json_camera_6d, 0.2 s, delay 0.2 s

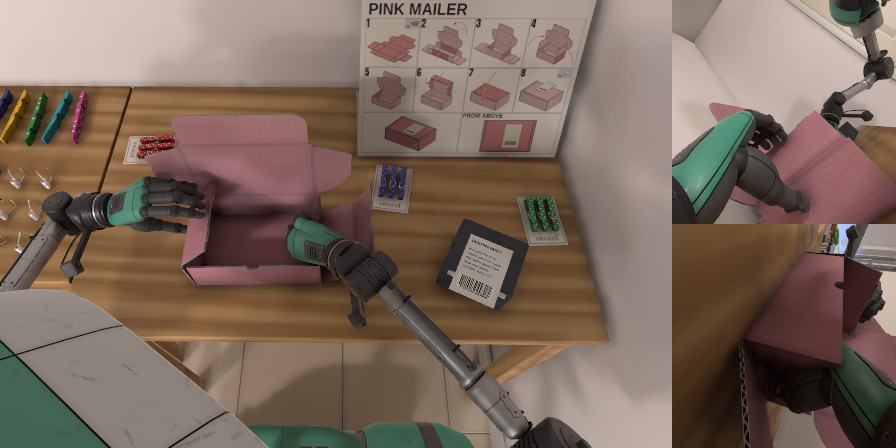R -45 7 863, 3 -42 91, -100 -2 2, 0, tips 15 40 123, 19 52 125, 6 50 125, -10 43 56, -22 42 51. L -248 -8 783, 89 16 43, -45 33 83, 77, tips 15 7 124, 21 -86 125, 4 -84 125, -12 -85 122, -27 -87 110. Base. Camera 781, 0 -49 -87
{"right": {"position": [-0.045, 0.007, 0.863], "rotation": [-0.008, 0.906, 0.424, -1.000, -0.019, 0.023], "gripper": 0.000, "thumb": [0.015, 0.040, 0.123], "index": [0.019, 0.052, 0.125], "middle": [0.006, 0.050, 0.125], "ring": [-0.010, 0.043, 0.056], "little": [-0.022, 0.042, 0.051]}, "left": {"position": [-0.248, -0.008, 0.783], "rotation": [0.012, 0.929, -0.370, -0.453, 0.335, 0.826], "gripper": 0.077, "thumb": [0.015, 0.007, 0.124], "index": [0.021, -0.086, 0.125], "middle": [0.004, -0.084, 0.125], "ring": [-0.012, -0.085, 0.122], "little": [-0.027, -0.087, 0.110]}, "base": [0.000, 0.000, 0.000]}

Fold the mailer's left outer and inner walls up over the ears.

{"right": {"position": [-0.043, 0.010, 0.872], "rotation": [-0.005, 0.893, 0.451, -1.000, -0.017, 0.024], "gripper": 0.000, "thumb": [0.019, 0.068, 0.110], "index": [0.019, 0.036, 0.118], "middle": [0.004, 0.037, 0.117], "ring": [-0.010, 0.044, 0.056], "little": [-0.021, 0.041, 0.052]}, "left": {"position": [-0.249, -0.005, 0.792], "rotation": [0.006, 0.926, -0.377, -0.495, 0.330, 0.804], "gripper": 0.059, "thumb": [0.015, -0.005, 0.126], "index": [0.021, -0.079, 0.125], "middle": [0.004, -0.082, 0.125], "ring": [-0.012, -0.078, 0.122], "little": [-0.027, -0.080, 0.109]}, "base": [0.000, 0.000, 0.000]}
